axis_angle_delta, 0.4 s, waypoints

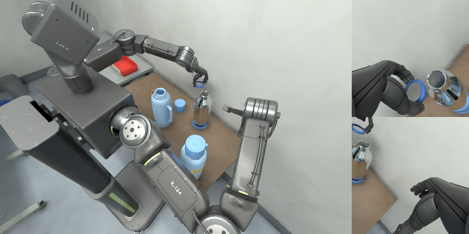R 358 -443 399, 0 0 -100, 100 0 0, 81, tips 13 -10 103, 18 89 104, 3 90 105, -11 90 102, -24 88 86. L 544 -138 323, 0 1 -100, -92 39 1, 48, tips 13 -9 105, 20 -69 105, 5 -69 105, -8 -34 54, -18 -33 49. Base. Camera -64 -447 872, 49 38 -78, 61 -79 0

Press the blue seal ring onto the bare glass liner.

right position: 0.0 0.0 0.0
left position: -0.5 -5.0 0.2; rotation: -0.20 -0.05 -0.98 2.0; gripper: 4.6; thumb: 0.0 -0.1 0.0; index: 0.0 0.1 0.0; middle: 0.0 0.1 0.0; ring: 0.0 0.0 0.0; little: 0.0 0.0 0.0
base: 0.0 0.0 0.0
